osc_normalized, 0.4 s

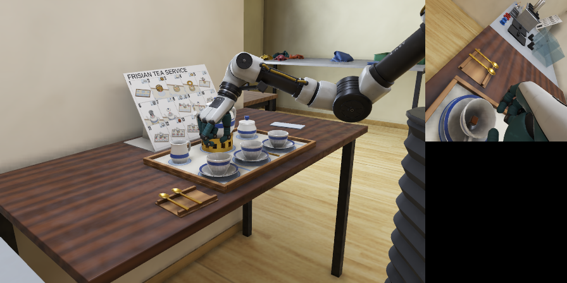R 550 -356 90, 3 -3 -100, 69 73 0, 15, tips 17 26 106, 17 68 107, 7 44 74, -10 40 66, -21 39 59. Base. Camera 518 592 396, 4 -95 -30, -100 -4 -2

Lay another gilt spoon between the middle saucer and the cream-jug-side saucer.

[0.329, 0.489, -0.006, 0.030, 0.033, -0.007, 0.69, 0.000, 0.000, 0.000, 0.000, 0.000, 0.000, 0.000, 0.000, 0.000, 0.000, 0.000, 0.000, 0.000, 0.000, 0.000, 0.000, 0.000, 0.000]
